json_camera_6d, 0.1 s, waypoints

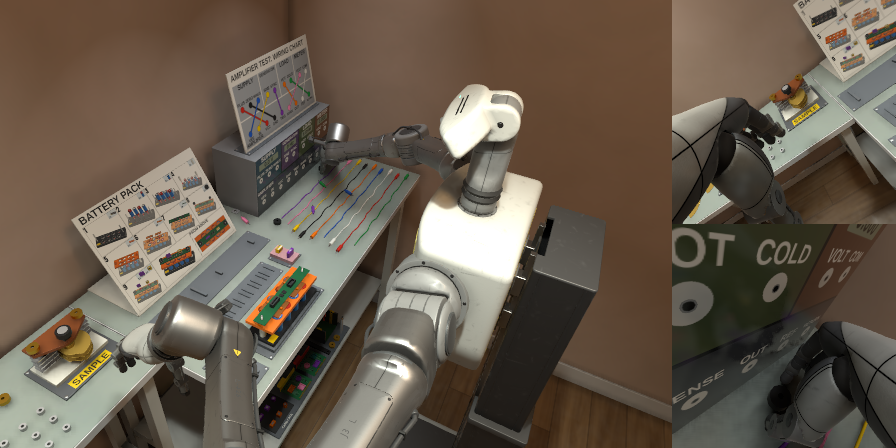R -54 -222 1892, -25 75 61, 5 -62 79, 23, tips 14 23 134, 16 78 135, 7 47 80, -11 43 72. L -315 264 874, -6 78 62, 89 33 -33, 104, tips 9 10 133, 25 -112 135, 7 -113 135, -11 -113 131. Base. Camera 1013, 5 -78 -62
{"right": {"position": [-0.054, -0.222, 1.892], "rotation": [-0.967, -0.227, -0.112, 0.054, -0.617, 0.785], "gripper": 0.023, "thumb": [0.014, 0.023, 0.134], "index": [0.016, 0.078, 0.135], "middle": [0.007, 0.047, 0.080], "ring": [-0.011, 0.043, 0.072]}, "left": {"position": [-0.315, 0.264, 0.874], "rotation": [0.460, -0.529, 0.713, 0.886, 0.325, -0.330], "gripper": 0.104, "thumb": [0.009, 0.010, 0.133], "index": [0.025, -0.112, 0.135], "middle": [0.007, -0.113, 0.135], "ring": [-0.011, -0.113, 0.131]}, "base": [0.000, 0.000, 0.000]}

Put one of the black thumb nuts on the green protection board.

{"right": {"position": [-0.055, -0.222, 1.892], "rotation": [-0.969, -0.216, -0.118, 0.042, -0.618, 0.785], "gripper": 0.018, "thumb": [0.015, 0.027, 0.134], "index": [0.016, 0.074, 0.135], "middle": [0.007, 0.047, 0.080], "ring": [-0.011, 0.043, 0.072]}, "left": {"position": [-0.315, 0.264, 0.875], "rotation": [0.458, -0.531, 0.713, 0.887, 0.322, -0.331], "gripper": 0.104, "thumb": [0.009, 0.010, 0.133], "index": [0.025, -0.112, 0.135], "middle": [0.007, -0.113, 0.135], "ring": [-0.011, -0.113, 0.131]}, "base": [0.000, 0.001, 0.000]}
